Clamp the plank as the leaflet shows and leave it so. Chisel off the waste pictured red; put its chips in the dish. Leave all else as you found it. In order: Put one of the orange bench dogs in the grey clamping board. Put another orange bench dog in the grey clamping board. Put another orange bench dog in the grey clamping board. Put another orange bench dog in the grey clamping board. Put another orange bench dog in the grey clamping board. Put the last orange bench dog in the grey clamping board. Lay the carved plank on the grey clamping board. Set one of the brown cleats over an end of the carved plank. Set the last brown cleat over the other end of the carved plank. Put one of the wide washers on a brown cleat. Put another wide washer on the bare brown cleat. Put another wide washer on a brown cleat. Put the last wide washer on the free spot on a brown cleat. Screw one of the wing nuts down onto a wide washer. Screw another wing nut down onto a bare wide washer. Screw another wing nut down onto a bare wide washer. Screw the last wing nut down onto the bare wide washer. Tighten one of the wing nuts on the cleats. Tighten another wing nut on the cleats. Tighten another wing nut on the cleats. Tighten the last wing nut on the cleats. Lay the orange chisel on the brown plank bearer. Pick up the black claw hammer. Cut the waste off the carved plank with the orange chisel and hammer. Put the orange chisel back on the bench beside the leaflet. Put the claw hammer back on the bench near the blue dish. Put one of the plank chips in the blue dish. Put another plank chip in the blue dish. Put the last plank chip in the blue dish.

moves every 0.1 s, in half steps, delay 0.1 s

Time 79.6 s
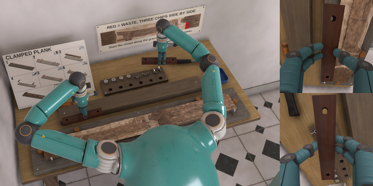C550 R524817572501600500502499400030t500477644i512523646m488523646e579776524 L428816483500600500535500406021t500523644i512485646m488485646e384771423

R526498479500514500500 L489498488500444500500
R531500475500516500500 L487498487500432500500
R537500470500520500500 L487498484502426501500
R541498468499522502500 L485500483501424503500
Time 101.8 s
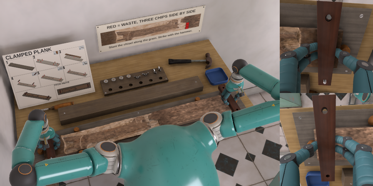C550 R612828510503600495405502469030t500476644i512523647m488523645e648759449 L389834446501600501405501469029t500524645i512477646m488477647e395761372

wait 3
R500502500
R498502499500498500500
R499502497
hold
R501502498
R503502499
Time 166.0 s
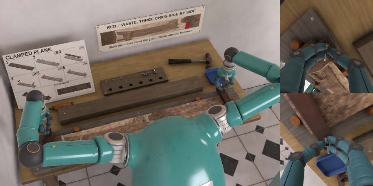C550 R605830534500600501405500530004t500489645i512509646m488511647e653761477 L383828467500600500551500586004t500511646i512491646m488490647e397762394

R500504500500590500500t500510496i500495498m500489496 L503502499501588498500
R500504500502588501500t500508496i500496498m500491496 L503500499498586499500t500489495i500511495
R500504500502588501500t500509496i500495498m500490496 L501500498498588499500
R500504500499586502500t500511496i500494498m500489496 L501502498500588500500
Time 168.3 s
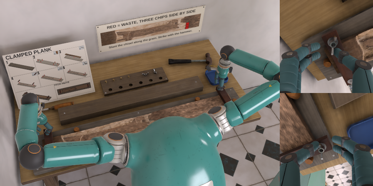C550 R600830539500600500504500600036t500471645i512524646m488524647e651764485 L377829463500600500599500484034t500527646i512476647m488476646e399761392

R509500537500490500500 L464500514499480502500
R523500537500490500500t500504500 L469502527499480502500t500497499
R537502520501490498500 L489502538500478500500
R547504498501490498500t500506499 L514500543502478501500t500496499
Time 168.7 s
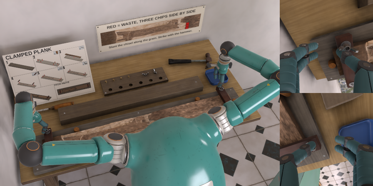C550 R603830546500600500497500600039t500470646i512526646m488526647e650766488 L371829467501600499600499500037t500528646i512474647m488474646e396763397

R542502473501490498500t500504499 L537498527502478501500t500497499
R525502456500490500500t500502500 L550500508502478501500
R494504452500490500500 L547502481500478500500t500502500
R469502460500488500500t500497501 L533500459500478500500t500504501e517488461
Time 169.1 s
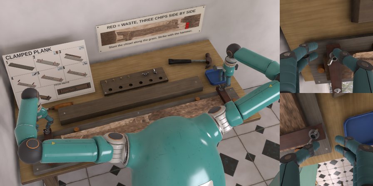C550 R608830539500600501490499599032t500477644i512526646m488526647e651759479 L379829469500600500599500516032t500523644i512474647m488474646e397762397

R455502481500490500500t500495501 L508500450500478500500t500504501
R452500506500490500500t500495501 L484500453500480500500t500504501
R464500529498490499500 L465502469498480499500
R481500543500490500500t500499500 L455502489500478500500
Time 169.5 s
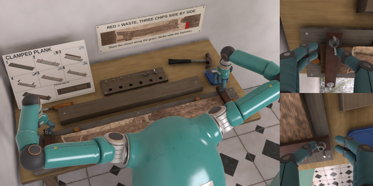C550 R599830539500600500482500598039t500470646i512526646m488526647e651764485 L378829460500600500595500532039t500530646i512474647m488474646e400760390

R505502542500492500500t500502500 L461502515500478500500
R527500535500492500500 L473502532499480502500t500495500
R542500516500490500500t500505499 L495500547501480503500
R554502495501490498500t500504499 L521500543501478503500t500497500
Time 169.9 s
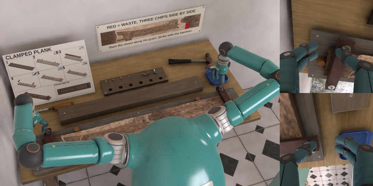C550 R602830545500600500475500597037t500472646i512526646m488526647e650765488 L372829464500600499589500546035t500526645i512474647m488474646e397762395

R537502470501490498500 L544500525502478501500
R517504454500490500500e506474456 L550500500502478501500t500502500
R488502453500490500500t500497501 L543500476500478500500t500504500
R468500466500490500500t500496501 L528500459500478500500
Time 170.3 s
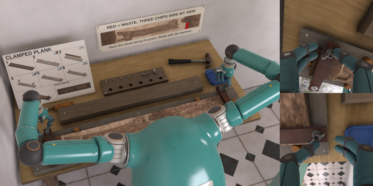C550 R606831538500600501469499595033t500476645i512526646m488526647e652760479 L381829466500600500580500560034t500525645i512474647m488474646e398761394

R456500490500490500500t500496501 L504500452500478500500t500503501
R453500512500490500500t500496501 L480500455500480500500e517492468
R466502532500490500500 L464500475500480500500t500499500
R486502546500490500500t500501500 L456502497500480500500
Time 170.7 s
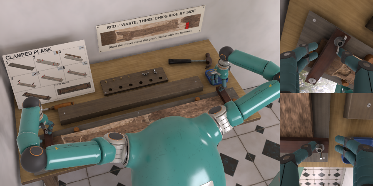C550 R598831539500600501461499592040t500469646i512526646m488526647e651765486 L379829458500600500570500572040t500531646i512474647m488474646e402758387

R512500542500492500500t500503499 L464502521500478500500t500496499
R534500532500492500500t500505499 L476500542502476501500t500496499
R550502512501490498500t500505499 L503502546499478502500
R549502488501490498500 L531500540499478502500
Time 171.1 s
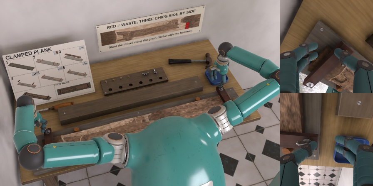C550 R602831545500600500455499589035t500474645i512526646m488526647e650765487 L374829463500600500557500582033t500524645i512474647m488474646e398760393

R531502465500490500500 L547500520500480500500
R508504452498490499500 L552500494500480500500t500504501
R483502457500490500500t500496501 L541500472500478500500t500504501
R464500471500490500500t500495501 L525500456500478500500t500503501
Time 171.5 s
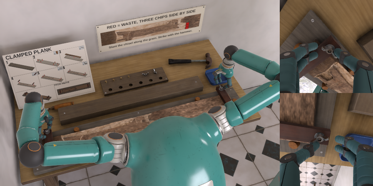C550 R604831537500600501449500586033t500476645i512526646m488526647e651760480 L384829463500600500543500590037t500528646i512474647m488474646e400759391

R455500496500490500500 L497500454500480500500
R456500518500490500500t500498500 L477500463500480500500e515494474
R473500537500490500500 L462502484500480500500t500497499
R493500546500490500500 L457502507500478500500t500495499
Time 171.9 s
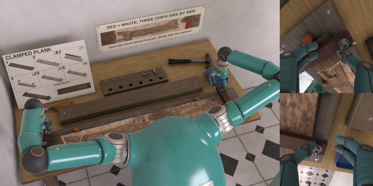C550 R596831539500600500442500582041t500468646i512526646m488526647e650765488 L382830456501600500529500596039t500530646i512474647m488474646e403757386

R518500541500492500500t500504499 L461502529501476503500t500496499
R540500530501492498500t500505499 L481502545499478502500
R550502505501490498500t500504500 L512500547499478502500
R547502481500490500500t500502500 L537500537500478500500t500503501
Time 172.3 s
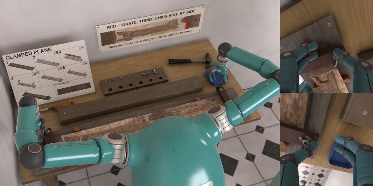C550 R601831544500600500437500578034t500475645i512526646m488526647e650765487 L378830463500600499512501599032t500524645i512474647m488474646e399759392

R526502462500490500500 L549500514500480500500t500504501
R504502452500490500500t500496501 L551500493500480500500t500504501
R485502461500490500500t500495501 L536500479502480501500t500503501
R479500478500490500500t500495501 L520500475500480500500
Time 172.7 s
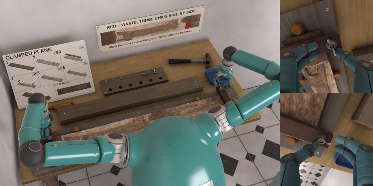C550 R603831536500600500432500573035t500474645i512526646m488526647e651759480 L387830463500600500497500600039t500530646i512474647m488474646e401757391

R492500497t500496501 L506500492500488500500t500498500
R510500507 L497500512t500497499
R513500506500500500500 L494500515t500496499
Rt500502500 Lt500498499
